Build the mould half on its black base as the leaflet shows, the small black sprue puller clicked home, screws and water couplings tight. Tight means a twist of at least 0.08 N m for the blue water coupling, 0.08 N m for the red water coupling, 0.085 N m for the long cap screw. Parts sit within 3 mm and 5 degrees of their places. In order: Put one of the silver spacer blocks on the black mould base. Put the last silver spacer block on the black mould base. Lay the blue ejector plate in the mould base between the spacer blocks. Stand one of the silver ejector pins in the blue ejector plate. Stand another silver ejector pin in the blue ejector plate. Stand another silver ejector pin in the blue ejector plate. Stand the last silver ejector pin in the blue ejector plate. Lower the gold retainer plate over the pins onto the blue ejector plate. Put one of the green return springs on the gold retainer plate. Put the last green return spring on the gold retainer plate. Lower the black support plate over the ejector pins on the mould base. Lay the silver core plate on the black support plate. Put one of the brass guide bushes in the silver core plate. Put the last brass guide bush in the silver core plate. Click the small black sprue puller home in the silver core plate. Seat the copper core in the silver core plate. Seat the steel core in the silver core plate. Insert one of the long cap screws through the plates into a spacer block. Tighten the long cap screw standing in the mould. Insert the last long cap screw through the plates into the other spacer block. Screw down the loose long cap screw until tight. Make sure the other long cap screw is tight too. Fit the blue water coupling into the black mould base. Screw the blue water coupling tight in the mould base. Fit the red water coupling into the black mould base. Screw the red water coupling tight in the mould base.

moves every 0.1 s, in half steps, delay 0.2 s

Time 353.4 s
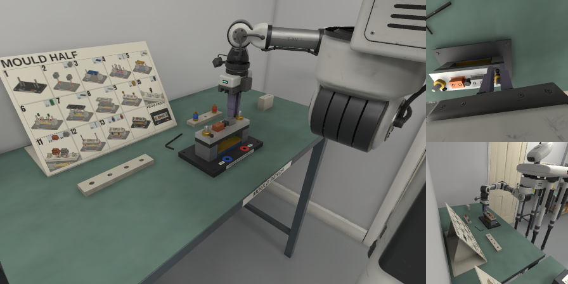C531 R519584430498600500553500585013e608529409

hold
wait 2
R500500500500500500486
R500500500500502500500
R500500502500506500500
R500500502500514500500
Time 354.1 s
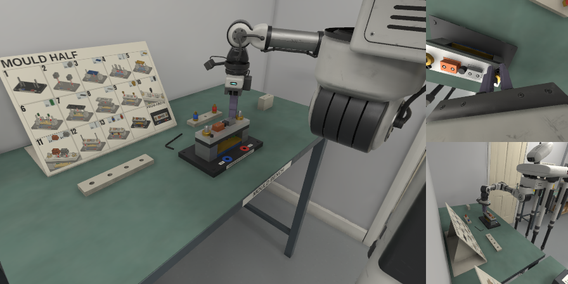C531 R518584429498600500520500598013e608531409

R502500502500546500500
R502500504500580500500
R504500504500598500500
R504500504500602500500
R506500503500602500500e502490496
